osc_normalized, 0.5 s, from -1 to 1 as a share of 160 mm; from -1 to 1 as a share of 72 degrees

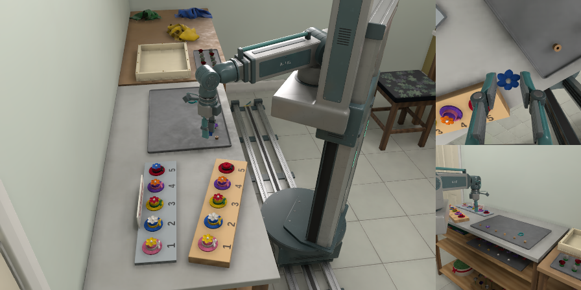R 338 368 109, 1 0 -100, -2 -100 0, 32. Base. Camera -261 1426 944, 38 -71 -59, -89 -46 0

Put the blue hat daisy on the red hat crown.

[-0.546, 0.328, -0.003, 0.000, 0.002, -0.050, 1.00, 0.000, 0.000, 0.000]
